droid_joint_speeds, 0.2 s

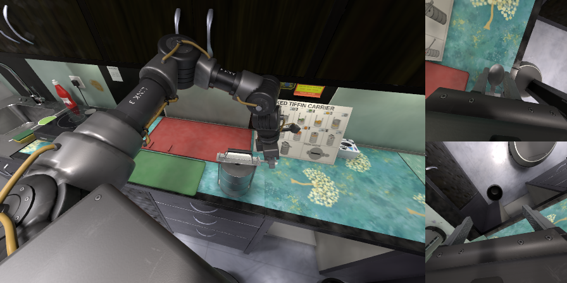R joints -5 132 -6 120 -57 30 128, 355 -524 327, 0 0 -100, 0 100 0, 110. L joints 105 17 -111 99 -54 7 -72, 554 56 198, 12 -28 -95, -91 -41 0, 31. Torso joints 804. Base. Head 33 44. Camera 119 44 663, 61 39 -69, 54 -84 0

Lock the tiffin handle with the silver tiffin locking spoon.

[0.00, 0.00, 0.00, 0.00, 0.00, 0.00, 0.00, 0.00, 0.00, 0.01, 0.00, 0.02, 0.00, -0.01, 0.00, 0.82, 0.000, 0.000, 0.000, 0.00, 0.00, 0.00]
